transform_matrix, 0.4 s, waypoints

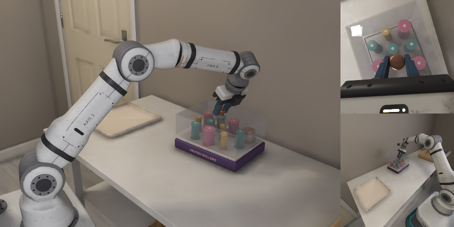R 700 0 161, 1 50 -87, 100 -1 0, 33. Camera -99 -916 676, 49 77 -40, 84 -54 -1
matrix: 0.003 1.000 0.007 0.700 0.866 -0.006 0.500 0.000 0.500 0.004 -0.866 0.161; gripper: 0.033

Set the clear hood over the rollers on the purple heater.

matrix: 0.004 1.000 0.007 0.699 0.866 -0.007 0.500 0.000 0.500 0.004 -0.866 0.156; gripper: 0.027
